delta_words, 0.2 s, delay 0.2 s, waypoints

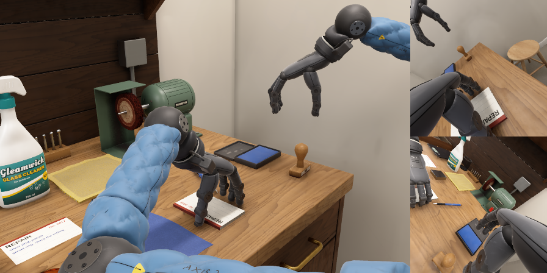R 205 269 876, 0 100 0, -92 0 40, 73, tips 16 2 124, 28 91 124, 6 91 125, -17 92 121. L 18 407 671, 1 100 2, -69 2 -72, 90, tips 17 7 124, 28 -100 125, 6 -100 125, -17 -100 121. Camera 424, -1 36 93, 100 2 0

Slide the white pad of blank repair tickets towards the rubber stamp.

R right 0 tipaway 0 open 1t500500500i500500500m500499500r500500500 L down 4 tipaway 0 close 1t500500500i500500501m500499500r500500500
